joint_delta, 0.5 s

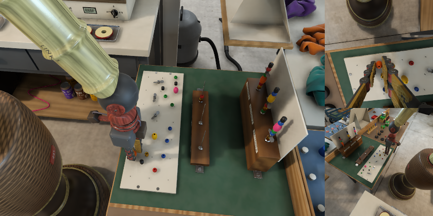R joints 9 11 36 109 0 24 11, 470 -70 30, 0 0 -100, 34 94 0, 16. Torso joints 257. Camera 514 -365 665, 9 57 -82, 99 -16 -1

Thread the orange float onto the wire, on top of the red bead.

R468475452479499594526497
